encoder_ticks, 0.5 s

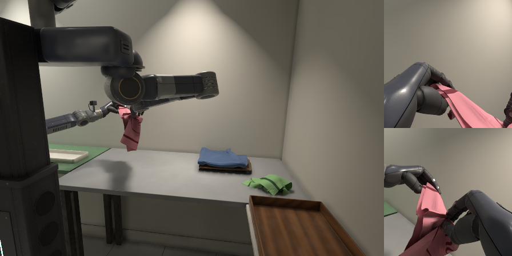R joints 47 90 -108 121 -5 -46 107, 516 -44 1084, 53 36 -77, 74 25 62, 0, tips 14 46 121, 18 60 125, 5 59 126, -13 53 121, -28 55 110. L joints 51 40 -80 94 -2 -2 88, 600 40 1097, 48 -83 -30, -75 -21 -63, 0, tips 19 -48 120, 22 -60 126, 4 -48 122, -13 -49 122, -27 -51 110. Torso joints 622. Base. Camera -549 -515 1259, 97 14 -21, 15 -99 2
2587,3077,814,3423,1986,1521,3265,0,14,46,121,18,60,125,5,59,126,-13,53,121,-28,55,110,2624,2506,1141,3120,2022,2024,3053,0,19,-48,120,22,-60,126,4,-48,122,-13,-49,122,-27,-51,110,622,0,0,2048

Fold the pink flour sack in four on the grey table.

2596,3045,806,3438,1920,1500,3258,0,20,71,107,20,39,116,5,47,120,-13,53,121,-28,55,110,2645,2593,1115,3140,2037,2070,3057,0,20,-71,107,20,-36,116,5,-44,120,-13,-49,122,-27,-52,110,622,0,0,2048
